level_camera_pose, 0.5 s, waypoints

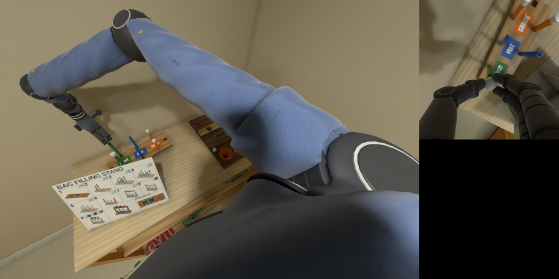R -603 639 482, 2 100 0, 87 -1 -50, 13, tips 0 -18 175, 15 15 177, -15 19 177. Base. Head -31 53. Camera 868, 0 80 60, 100 0 0
R349660370502600500587499450013t500500500i500500500m500500500 B500500500 E500500

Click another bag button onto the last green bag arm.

R349662371503600501587498450000t500521490i500485494m500480492
